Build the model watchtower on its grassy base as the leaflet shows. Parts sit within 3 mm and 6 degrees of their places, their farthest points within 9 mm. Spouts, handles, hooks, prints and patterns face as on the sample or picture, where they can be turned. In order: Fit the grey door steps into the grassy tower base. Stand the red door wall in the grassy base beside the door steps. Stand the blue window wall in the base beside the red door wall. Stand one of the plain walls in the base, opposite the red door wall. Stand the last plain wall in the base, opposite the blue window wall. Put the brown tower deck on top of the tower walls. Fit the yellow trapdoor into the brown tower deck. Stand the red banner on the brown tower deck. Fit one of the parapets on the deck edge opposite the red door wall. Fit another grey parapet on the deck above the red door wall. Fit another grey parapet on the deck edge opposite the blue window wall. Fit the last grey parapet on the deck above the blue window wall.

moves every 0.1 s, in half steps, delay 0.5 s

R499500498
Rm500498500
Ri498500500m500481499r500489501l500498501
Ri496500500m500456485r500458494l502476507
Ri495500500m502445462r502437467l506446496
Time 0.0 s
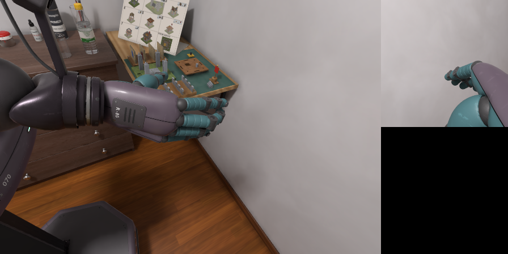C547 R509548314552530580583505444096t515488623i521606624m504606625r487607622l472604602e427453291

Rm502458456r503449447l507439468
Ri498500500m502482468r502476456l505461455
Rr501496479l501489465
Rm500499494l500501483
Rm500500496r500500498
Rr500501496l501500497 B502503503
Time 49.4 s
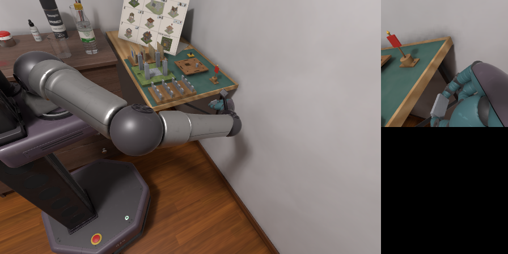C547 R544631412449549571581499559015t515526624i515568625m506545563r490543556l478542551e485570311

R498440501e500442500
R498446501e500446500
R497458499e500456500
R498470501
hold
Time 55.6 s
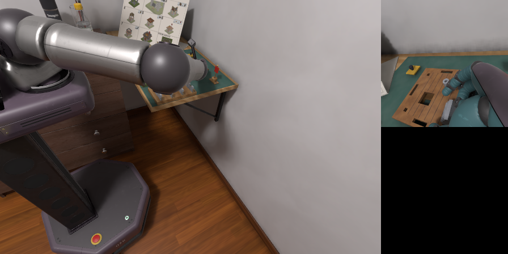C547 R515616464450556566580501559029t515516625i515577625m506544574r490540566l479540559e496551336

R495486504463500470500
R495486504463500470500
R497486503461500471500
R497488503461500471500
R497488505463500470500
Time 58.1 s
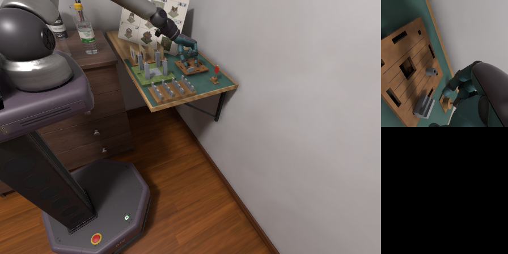C547 R515613464534582454581500559029t515516625i515577625m506544574r490540566l478539560e404526443

R501500496
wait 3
R502510493500498500500t500505500i500495500
R504520492
R504528492t500505500i500495500
R502528493500498500500t500505500i500495500
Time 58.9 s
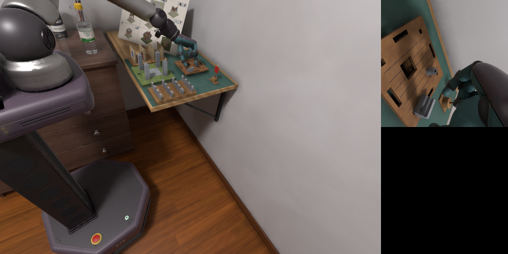C547 R515613464534582454581500559029t515516625i515577625m506544574r490540566l478539560e404527443

R501522496t500504500i500495500
Rt500505500i500495500
R499506498t500505500i500495500
Rt500503499i500497499
Rt501506498i501493498m500500498r500501498l501501498
Rt501507498i501492498m500500497r500500497
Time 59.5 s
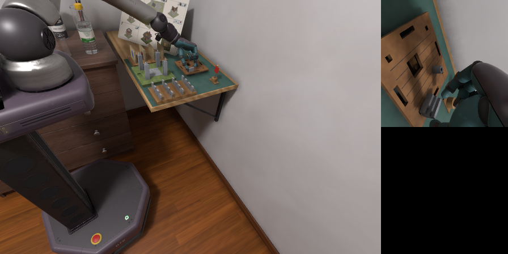C547 R516618463535582454580500560019t515523625i515570625m507544574r490540566l478539560e405529444

Rt501508499m500500497l501500497
Rm500500497r500500497l500500498
R501486497t502508499m500500497r500500497l500500498
R501464497m500500497r500500497l500500498
R494444494500496500500m500500497r500500497l501501498
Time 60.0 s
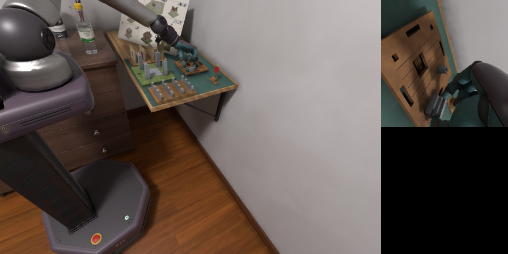C547 R516619463535582454580500560016t514525624i515568625m507544573r490540565l479539559e405530445

R482432489500488500500
R464432481500478500500t500507498m500500497r500501498l500501498
R444438472500466500500
R430444467500458500500
R423452465500454500500m500501499r500501499
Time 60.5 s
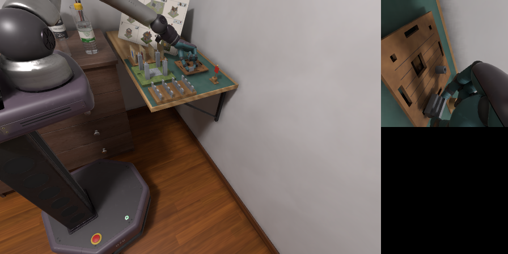C547 R516616463535582454580500560015t515525625i515568625m507544568r490540561l479540555e404527444

R420456464500452500500
R420462464501450502500
R421466466501450502500
R423468465501450502500
R423472465500452500500
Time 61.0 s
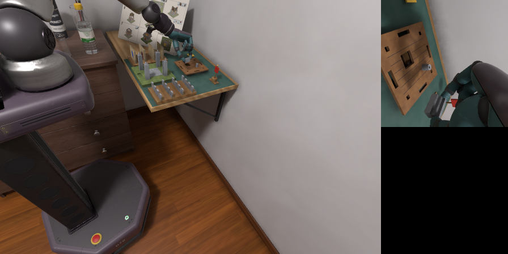C547 R507603460544582462566500575015t515525624i515568625m507544565r490541559l478541553e400505432

R423474467500452500500
R423478467500452500500
R426480468501452502500
R426486468501450502500
R426490468501450502500
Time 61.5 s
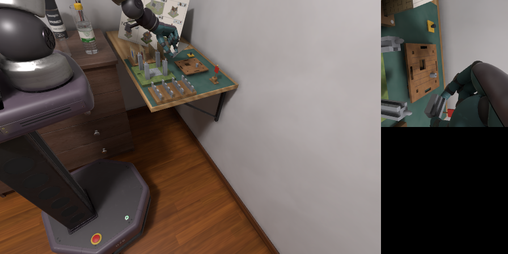C547 R491596453554582480536500593016t515525624i515568625m507545565r490542558l478541553e403484413

R426496470500450500500
R427502472500452500500
R428514476500452500500
R429526478501452502500
R435548484501454502500t499507499r500501499l500501499
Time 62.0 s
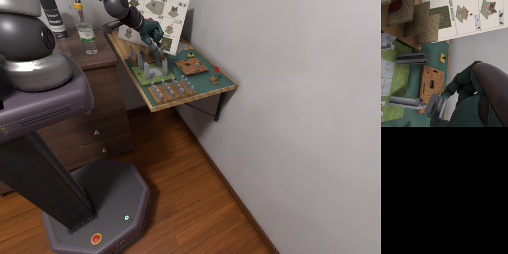C547 R476592448558582499502500600016t515525624i515568625m507545565r490542558l478541553e410472394

R443574494501458502500
R460594505499468503500
R479602513
R495594516500492500500
R501580516
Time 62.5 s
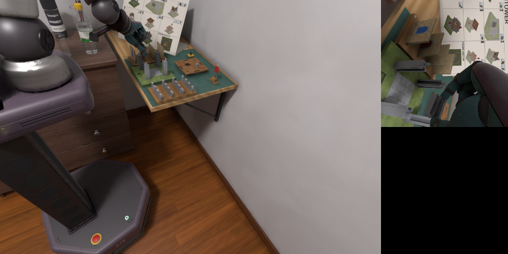C547 R461594444555581519467500595016t515525624i515568625m507545565r490542558l478541553e414471390

R504558511
R502532506
hold
hold
hold
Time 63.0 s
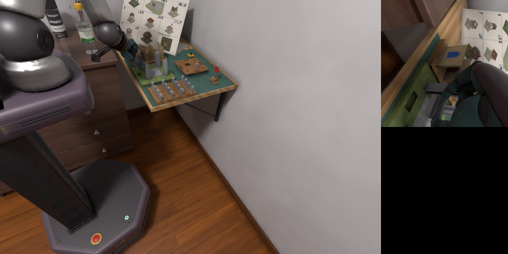C547 R454613447550582528451500587016t514525624i515568625m507545565r490542557l478542552e419486417

R499500498501500502500
R502502499499500504500
R504506499498502507500
R504508499498502507500
R501508497
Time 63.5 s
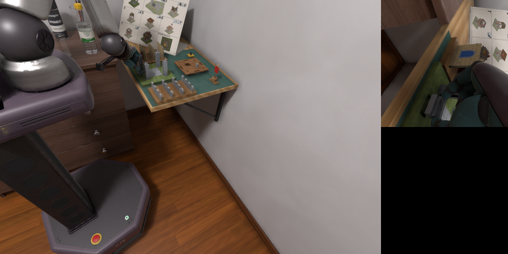C547 R454618448550582528451500587016t514525624i515568625m507545565r490542557l478542552e420491422

R499508498
R499508496
R499508498
R501508497t501507498
R499506498
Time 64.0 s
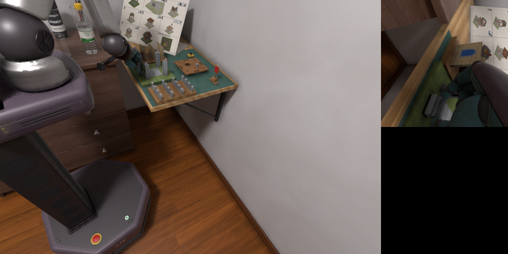C547 R455620448548584527452499588016t514525624i515568625m507545565r490542557l478542552e422492422

hold
hold
hold
R501498497t501504499i501496499
R501496497t500501500i501500500
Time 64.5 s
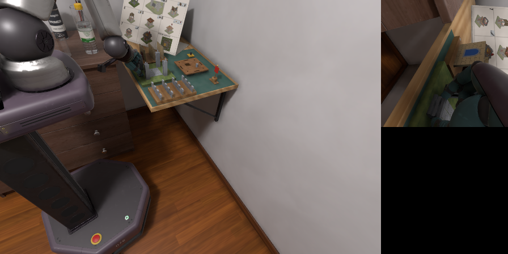C547 R455622448547584527452499588016t514525624i515568625m507545565r490542557l478542552e422494424

Rt500498500i500502500
R499494496t500496500i500504500
R489486493t500495500i499505500
R478478493m500500501r500500501l500500501
R471472491t501498500i500503500m500499505r500499504e474470479
R471474491m500500506l501497503
R480480492m499500506l500499503
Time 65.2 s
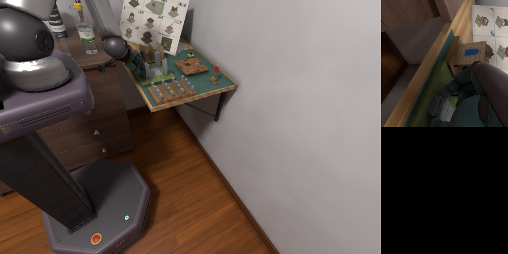C547 R455621448547584527452499588019t514523624i515570625m507545565r490542557l478542552e422493424

Rm499500505r500500502l500499502
Rr500500502l500500502
hold
Rm500500501r500500502l500500502
hold
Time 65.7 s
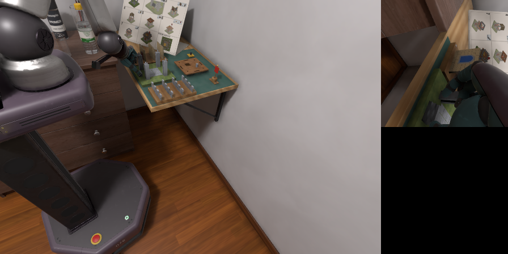C547 R450617447548584527452499588025t515519624i515575625m507544570r490541561l478540555e418488420

Rt500499501i500501501m500500502
Rt500492502i501509502m500501511r500500501
Rt500482502i502519501m499513534l501500501
Rt500474499i505523499m498541547r500499502l501499501
Rt501477497i504519497m499553538
Ri507512497m501547517l500500501
Rm502527502l500500501
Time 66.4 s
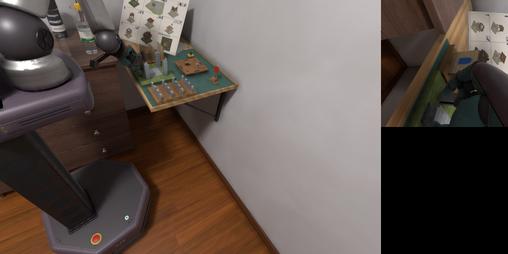C547 R450617446548584527452499588026t515518624i515576626m506544575r490541564l478540557e418488419

Rm502513499
hold
Rm500502500
hold
hold
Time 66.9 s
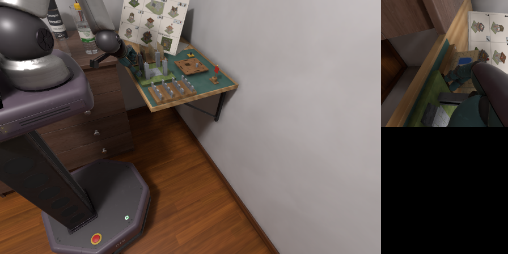C547 R450617446548584527452499588096t515489623i523605624m505601626r490540566l479539559e418488419

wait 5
R499476498t499512501i500490501m500492500
R499454498500502500500t499517501i500483501m500487500
R499430504499508504500t500515501i500485501m500487500
R500422513496516508500t500513500i500486500m500487500
R502430525494526513500t500514500i500487500m500488500
R503442533493534517500t500514500i500487500m500488500
R502458537492538520500t500512500i500488500m500488500
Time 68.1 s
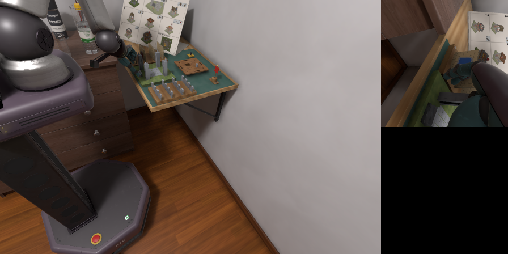C547 R450615447548584527452499588091t515494624i524599625m506602625r490540566l479539559e417485416

R503468539494540521500t500510500i500488500m500488500
R503476539494542521500t500509500i500493500m500488500
R503482539497542522500t500507500i500495500m500490500
R505486539497542522500t500503500i500497500m500495500
R504490537499542523500i500499500m501500500
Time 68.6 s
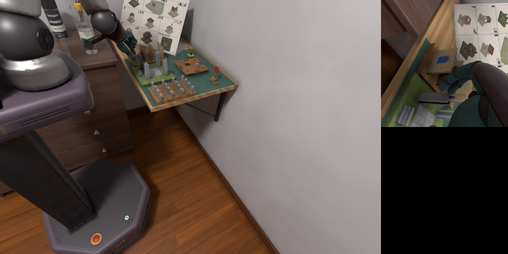C547 R450602451544588517466499594047t515517624i524577625m506582625r490540566l479539559e414473396

R506494536501542523500t501505498i499497499m500498499r500500498l500500499
R504496537501542523500t500502500i499499500m500499500r499500500l501500500
R505496539503540522500t500505499i499497500m500496500r500500498l500500499
R505496539505540521500t500504500i500498500m500497500r500500497l501500497
R506498536505542521500t500498500i501501500m500500501r500500501l500500501
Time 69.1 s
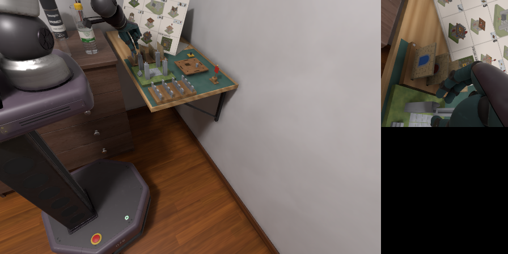C547 R450598458534594503492499600024t515527624i524566625m506567625r490540566l479539559e413472394

R506500536507542521500t500496501m500501500
R505500534509542520500r500500502l500500502
R505502534509542520500r500500501
R505504534511542520500
R505506534513542519500
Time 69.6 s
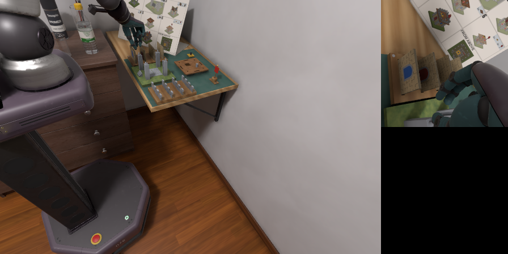C547 R451597466518598497522499598016t515532624i523563625m506564625r490540564l479539558e414473397

R505506534515542518500
R503506533514540516500
R503508533514540516500
R503508533516540516500
R504512530518542515500
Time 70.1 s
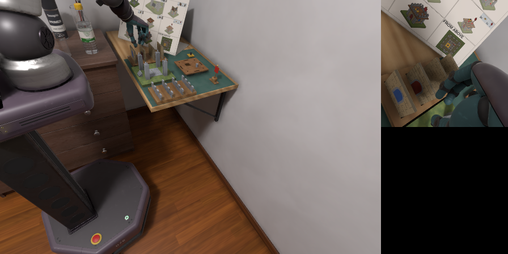C547 R451598474501600500553500585022t515528624i524565625m506565625r490540566l479539559e410477405

R504512530517540513500
R502514525516534509500
R500512519511526507500
R499508511508516504500
hold
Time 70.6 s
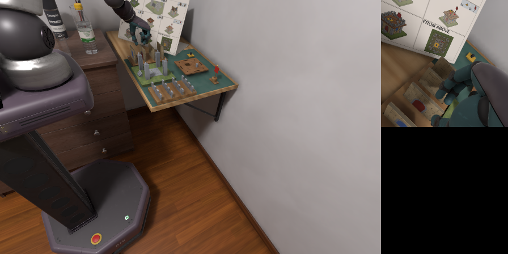C547 R452600482490599511575500566022t515528625i524565625m506565625r490540566l479539559e404482411

hold
hold
R501510496t500506500i500496500m500496500
R502522493501500497500
R502530493i500496500m500496500
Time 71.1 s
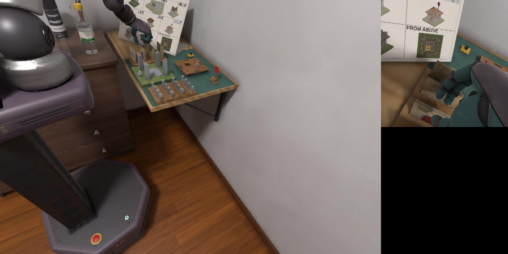C547 R452603487487597522587500549022t515528625i524565625m506565625r490540566l479539559e398487416

R501530496t500505500i500496500m500495500
R499522496t500505500i500496500
R499514498t500505500i500496500m500495500
Rt500505500i499495500m500495500
Rt500505500i500495500m500495500
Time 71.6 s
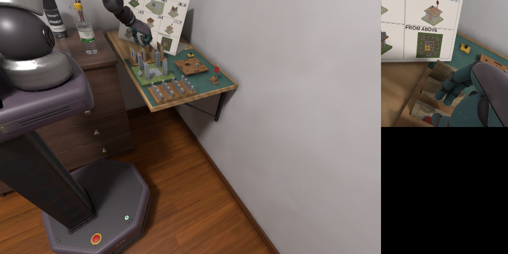C547 R452605487488597523587499549014t515533625i524562625m506562625r490540566l479539559e398488418

Rt500500499i500495500m500501500
Rt500507498i499499499m500498499r500500499
Rt501511496i499498498m500497498r500500497l500500498
hold
R499488496i499497499m499496498r500500497l501500497
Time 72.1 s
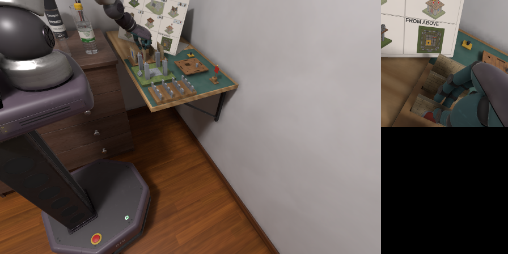C547 R452609487489597523587499549003t515538625i524556626m506556626r490540566l479539559e399490420

R499472496t500508498i499496499m499495498r500500497
R502444489r500500497l501501498
R506418473r500500497l500500498
R511402450
R514400423501500497500r500501498l500500498
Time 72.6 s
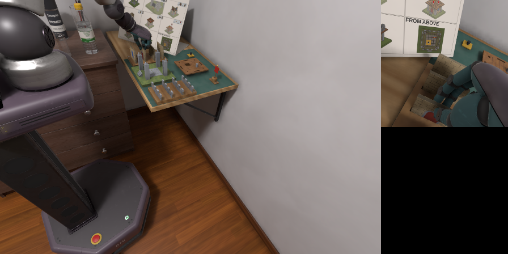C547 R452609487489597523587499549002t515539624i524557625m507556626r490540564l479539558e398490420

R520412403
R523424387501500497500
R524442378501502497500r499501499l500501499
R525460373
R521482387501502497500
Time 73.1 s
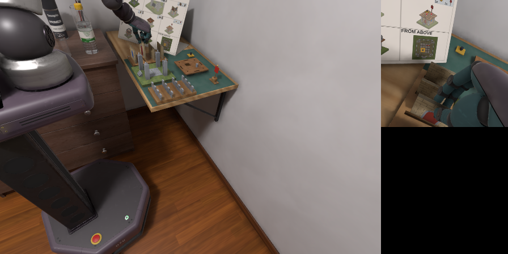C547 R453596482489597523587498549002t515539625i524556625m506556626r490540560l479539554e397480407

R517506414
R511516446
hold
R502506489
hold
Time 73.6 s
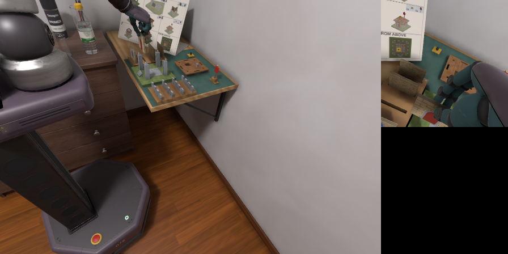C547 R458582459491597524588496548002t515539625i524556625m506556626r490541558l478541553e400469384

hold
hold
R501502497500498500500
R501506496499496503500
R501510496499494503500
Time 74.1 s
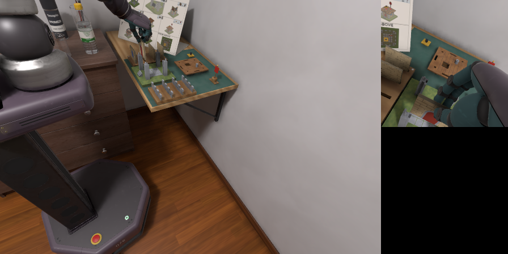C547 R460584450492597525588495548002t515539625i524556625m506556626r490541558l478541553e402468381

R501512496
R499514498
R499512498500498500500
R499512498
R501512497
R501512497
